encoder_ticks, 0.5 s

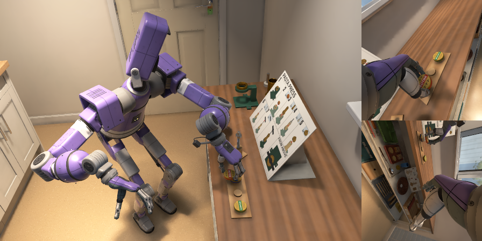R joints 41 73 12 123 -113 60 141, 537 -369 103, 57 -40 -72, 57 82 0, 96, tips 15 -12 123, 21 106 124, 4 106 125, -13 107 122. L joints 108 13 -56 86 31 -102 62, 643 19 71, 1 -1 -100, -98 -19 -1, 41, tips 16 -18 124, 24 -74 125, 6 -74 125, -11 -43 56. Torso joints 262. Base. Camera 1200 -644 1014, -62 50 -61, 68 73 -9
2510,2876,2185,3444,760,2731,3651,96,15,-12,123,21,106,124,4,106,125,-13,107,122,3276,2191,1407,3032,2404,890,2753,41,16,-18,124,24,-74,125,6,-74,125,-11,-43,56,262,0,0,2048

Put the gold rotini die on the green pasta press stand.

2525,2855,2175,3440,753,2749,3640,96,15,-12,123,21,106,124,4,106,125,-13,107,122,3255,2178,1433,3023,2382,882,2731,26,17,-35,121,23,-65,124,6,-66,123,-11,-43,56,273,0,0,2048
